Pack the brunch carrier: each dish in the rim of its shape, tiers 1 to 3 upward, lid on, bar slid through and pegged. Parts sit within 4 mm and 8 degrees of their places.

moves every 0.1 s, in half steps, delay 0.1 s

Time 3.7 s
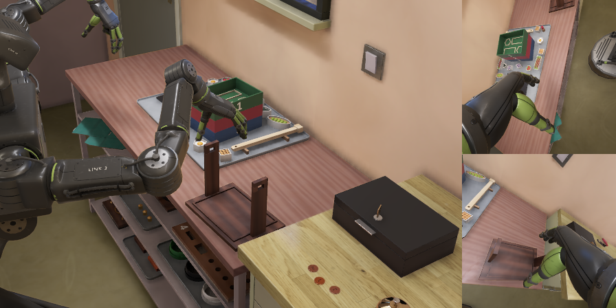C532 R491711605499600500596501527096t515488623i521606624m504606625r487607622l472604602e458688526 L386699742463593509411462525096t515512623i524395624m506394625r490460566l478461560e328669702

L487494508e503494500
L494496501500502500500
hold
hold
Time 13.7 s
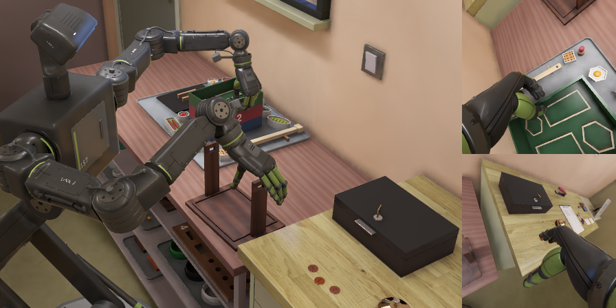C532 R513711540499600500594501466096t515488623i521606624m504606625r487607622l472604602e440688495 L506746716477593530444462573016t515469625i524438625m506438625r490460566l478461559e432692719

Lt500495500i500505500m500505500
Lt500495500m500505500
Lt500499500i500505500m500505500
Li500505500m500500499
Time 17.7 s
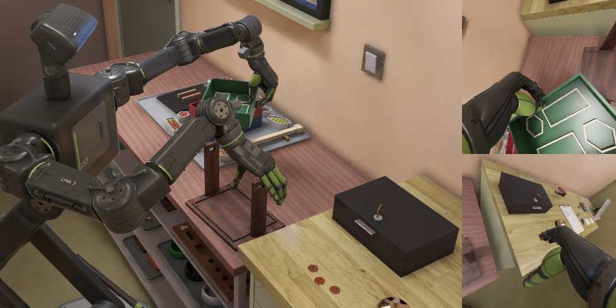C532 R513711540499600500594501466096t515488623i521606624m504606625r487607622l472604602e440688495 L517713654465594505408465517001t515461625i523445625m506445625r490457556l478458551e462691704

L474492410500464500500
L467496409498464499500e539486457
L462498410498466499500e532470459
L459496413499466502500e529456457
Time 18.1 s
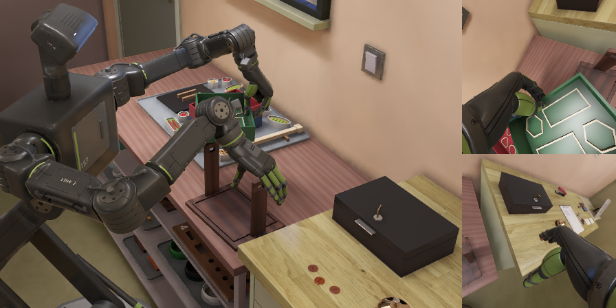C532 R513711540499600500594501466096t515488623i521606624m504606625r487607622l472604602e440688495 L512712633466594496406466492001t515461625i523445625m506445625r490457556l478458551e471689695

L456496414499466502500e526444450
L454496414500466500500e524438443
L451498417498468499500e518436441
L450504422498470499500e514438441
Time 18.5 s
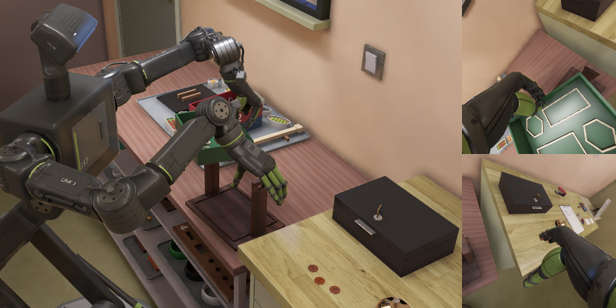C532 R513711540499600500594501466096t515488623i521606624m504606625r487607622l472604602e440688495 L503712614468594488411466469001t515461625i523445625m506445625r490457556l478458551e477677684

L457518437500474500500e514460446
L468536452499480502500e517490456
L481558471499488502500
L491576486497494500500
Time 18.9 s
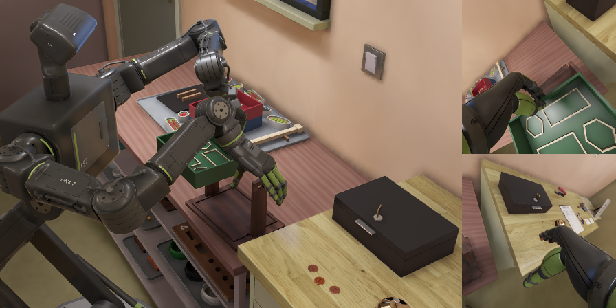C532 R513711540499600500594501466096t515488623i521606624m504606625r487607622l472604602e440688495 L494717599472594482419467452001t515461625i523445625m506445625r490457556l478458551e481668672

L495588494
L497592500
L497592500500500500500
L498592499t501484494i499507497m499510495e510540493
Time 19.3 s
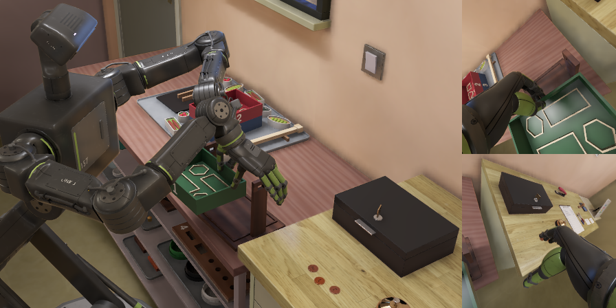C532 R513711540499600500594501466096t515488623i521606624m504606625r487607622l472604602e440688495 L493736598473594481420466450001t515461625i523445625m506445625r490457556l478458551e484677670

L498588499e510546490
L497580500e508548496
L497564500e505538496
L498546499
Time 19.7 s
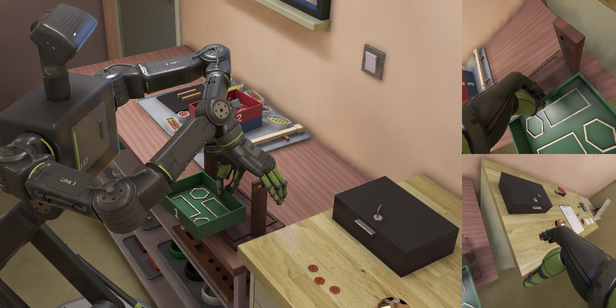C532 R513711540499600500594501466096t515488623i521606624m504606625r487607622l472604602e440688495 L493756598472594481420467450001t515461625i524445625m506445625r490457556l478458551e486687669

L498524499
L498510499
hold
hold
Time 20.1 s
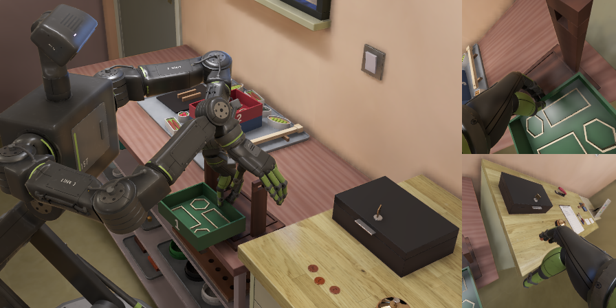C532 R513711540499600500594501466096t515488623i521606624m504606625r487607622l472604602e440688495 L493764598473594481420467450001t515461625i524445625m506445625r490457556l478458551e487691668

hold
hold
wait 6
L499498502
L502498504502498501500
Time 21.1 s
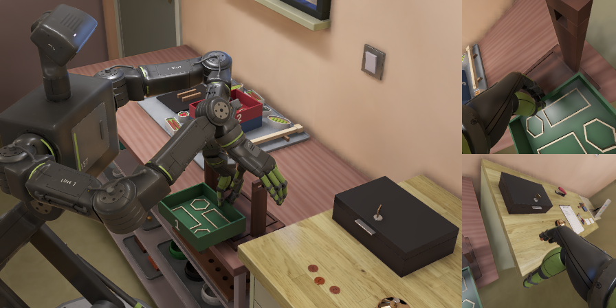C532 R513711540499600500594501466096t515488623i521606624m504606625r487607622l472604602e440688495 L493764598473594481420467450001t515461625i524445625m506445625r490457556l478458551e487691668

L505498504
L505496504502500501500
L505496504502500501500
L506496505
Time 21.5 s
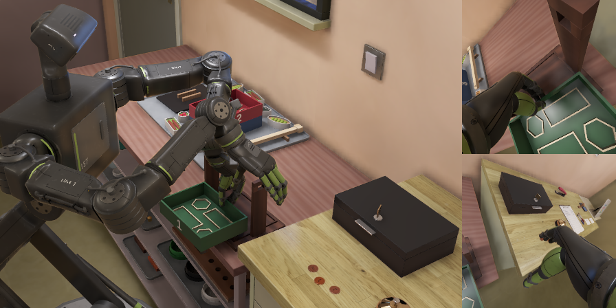C532 R513711540499600500594501466096t515488623i521606624m504606625r487607622l472604602e440688495 L494764599472594482420467449001t515461625i524445625m506445625r490457556l478458551e487691668

L506496505
L504498505
L504498505
L505496504
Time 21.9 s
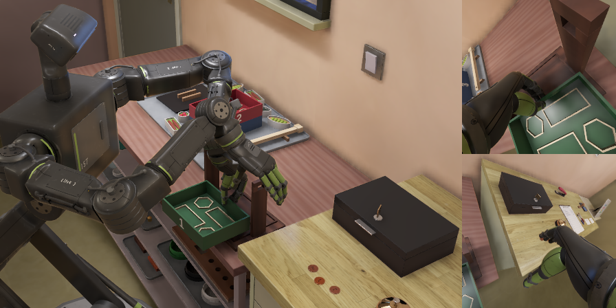C532 R513711540499600500594501466096t515488623i521606624m504606625r487607622l472604602e440688495 L496764600472594483420467449001t515461625i524445625m506445625r490457556l478458551e486691669

L502496501
L498496499500500500500
hold
hold
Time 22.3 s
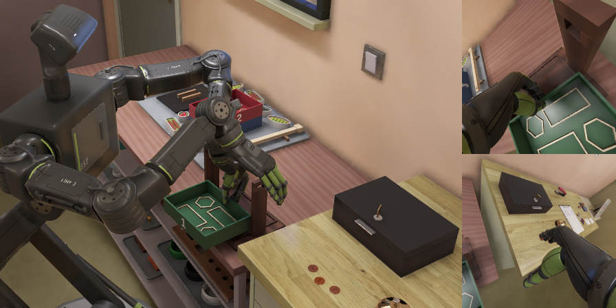C532 R513711540499600500594501466096t515488623i521606624m504606625r487607622l472604602e440688495 L497764600472595483420467449001t515461625i524445625m506445625r490457556l478458551e486691670

L504498505
L512498511
L524498518
L534498525
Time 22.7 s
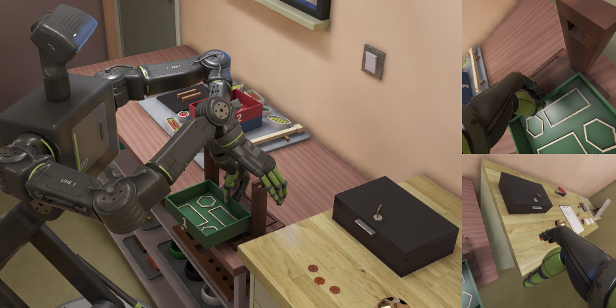C532 R513711540499600500594501466096t515488623i521606624m504606625r487607622l472604602e440688495 L498764602472595483420467449001t515461625i524445625m506445625r490457556l478458551e486691671

L539498528
L540498529
L540498529
L539498528e493494512
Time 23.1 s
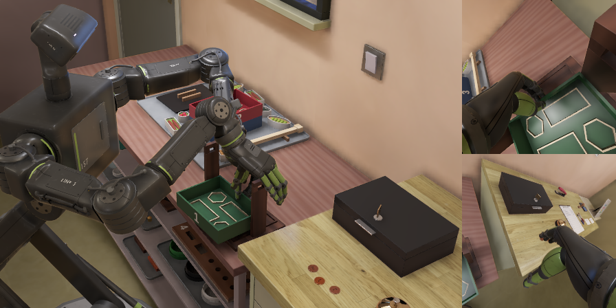C532 R513711540499600500594501466096t515488623i521606624m504606625r487607622l472604602e440688495 L507764608472594483420467449001t515461625i524445625m506445625r490457556l478458551e484691676

L534498525
L527498520t500484494m499510494
L516500512
L508498506
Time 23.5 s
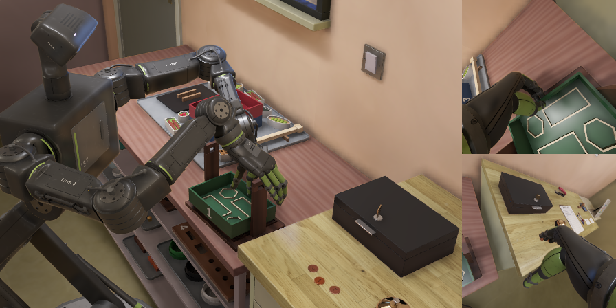C532 R513711540499600500594501466096t515488623i521606624m504606625r487607622l472604602e440688495 L515765613472595483420467449001t515461625i524445625m506445625r490457556l478458551e482691679

hold
hold
hold
hold
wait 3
